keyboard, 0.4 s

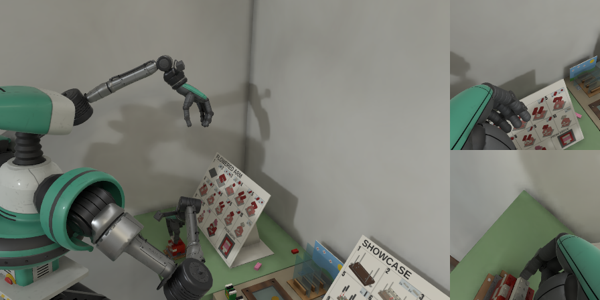R -165 811 1103, -2 100 2, -50 -3 87, 16, tips 15 24 124, 15 66 125, 7 45 63, -10 43 55, -22 42 51. L -79 379 1146, 5 94 -35, -91 -10 -40, 45, tips 15 -17 124, 21 -77 125, 4 -77 125, -13 -77 122, -28 -80 109. Base. Camera 878, 1 38 92, 100 -3 0

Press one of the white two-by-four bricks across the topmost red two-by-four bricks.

R> d1 f2 s2 x15
